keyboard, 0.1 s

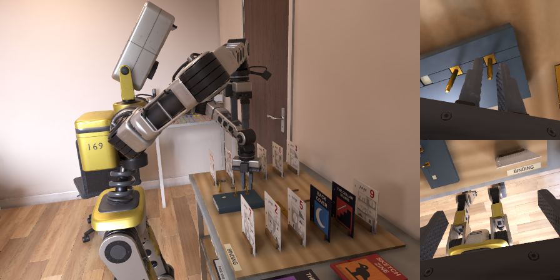R 80 205 925, 0 100 0, 18 0 -98, 110. L 124 535 1160, 0 100 0, 93 0 -36, 18. Base. Camera 604, -1 27 96, 100 5 0

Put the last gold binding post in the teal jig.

L> r4
